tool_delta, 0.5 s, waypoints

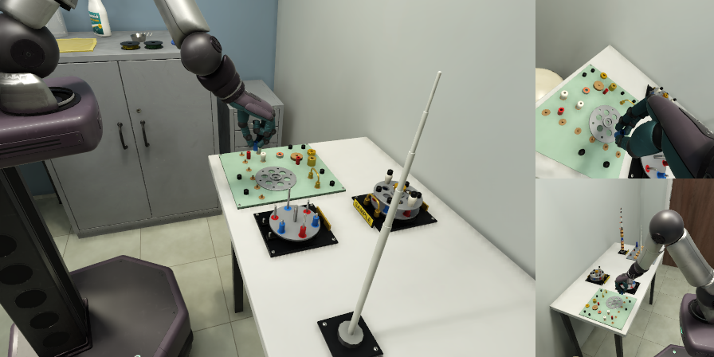R -15 366 680, 0 100 0, 96 0 29, 4, tips 15 36 125, 24 55 126, 6 56 126, -10 41 60, -21 40 54. Base. Camera 486, 2 57 82, 100 -4 0

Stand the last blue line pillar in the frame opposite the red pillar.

R365539510500500500496t501507498i499496499m500496499r500500500l500500500 B500500500
